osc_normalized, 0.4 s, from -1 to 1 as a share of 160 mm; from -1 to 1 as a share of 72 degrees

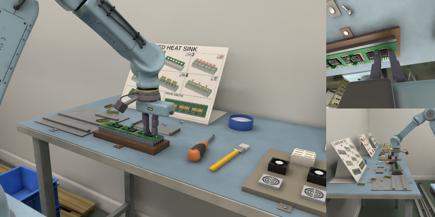R 457 -193 50, 0 -1 -100, -1 -100 1, 18. Base. Camera -156 -639 335, 81 52 -28, 54 -84 2

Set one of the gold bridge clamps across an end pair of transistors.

[0.027, 0.155, 0.123, 0.002, 0.000, 0.072, -0.47, 0.000, 0.000, 0.000]
